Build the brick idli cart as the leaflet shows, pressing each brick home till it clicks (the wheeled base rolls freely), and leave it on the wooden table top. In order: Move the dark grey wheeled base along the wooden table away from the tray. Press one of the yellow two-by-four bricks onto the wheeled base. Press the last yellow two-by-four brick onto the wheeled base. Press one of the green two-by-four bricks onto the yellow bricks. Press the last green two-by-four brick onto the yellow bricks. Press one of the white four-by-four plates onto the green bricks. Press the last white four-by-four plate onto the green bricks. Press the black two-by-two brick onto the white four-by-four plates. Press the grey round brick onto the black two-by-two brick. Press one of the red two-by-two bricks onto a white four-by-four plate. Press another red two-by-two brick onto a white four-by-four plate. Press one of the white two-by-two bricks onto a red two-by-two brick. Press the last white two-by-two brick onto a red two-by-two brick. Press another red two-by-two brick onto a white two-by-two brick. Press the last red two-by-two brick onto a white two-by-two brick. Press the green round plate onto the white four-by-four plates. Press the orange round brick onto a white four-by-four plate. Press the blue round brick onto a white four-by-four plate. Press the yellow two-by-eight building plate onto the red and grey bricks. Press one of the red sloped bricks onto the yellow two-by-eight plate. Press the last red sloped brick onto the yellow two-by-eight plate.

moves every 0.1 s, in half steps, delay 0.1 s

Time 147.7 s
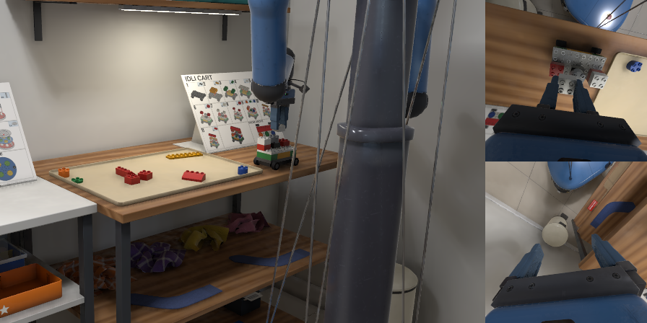C514 R610598724500600500400500498094e611554645 L531594732499600500430499429030e517548655

L513518510
L503518503
L500516500
L500514500
hold
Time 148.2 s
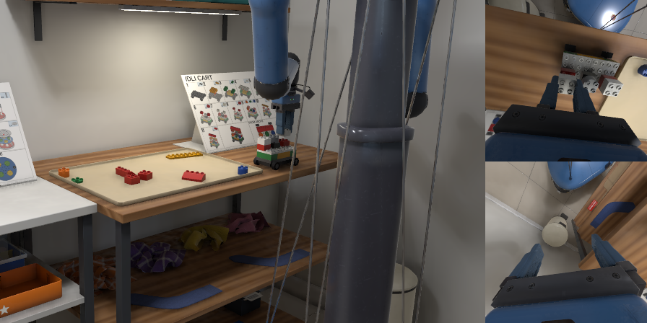C514 R610598724500600500400500499094e611554645 L535599735500600500429500429030e518547657

hold
hold
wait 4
L497504499
L496508500
L497508499
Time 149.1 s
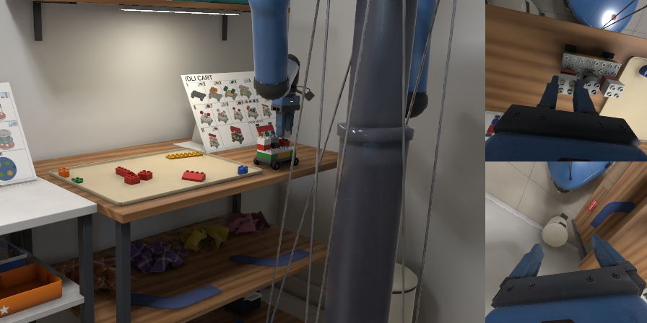C514 R610598724500600500400500499094e611554645 L535600735500600500429500429030e518547657

L500506500
L500506500
L500504500
L499504498
L501504497
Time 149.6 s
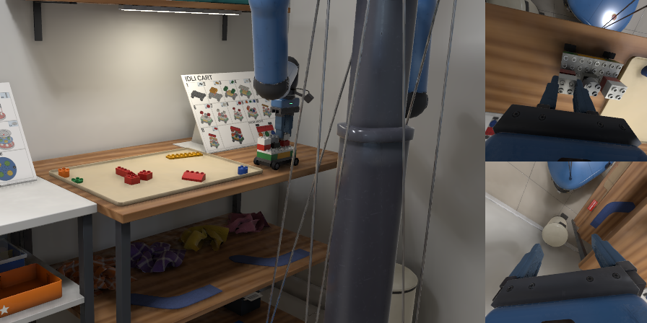C514 R610598724500600500400500499094e611554645 L535602735500600500429500429030e518547657

L503506497
L503506497
L501506497
L499508498
L499514498
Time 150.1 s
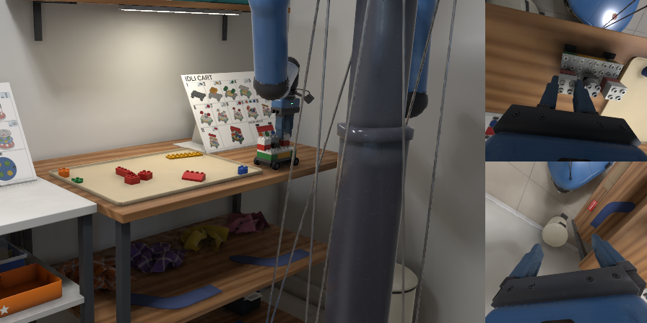C514 R610598724500600500400500498094e611554645 L535602735500600501429500429030e518547656

L499520498
L499522498
L497524499
L497526497
hold
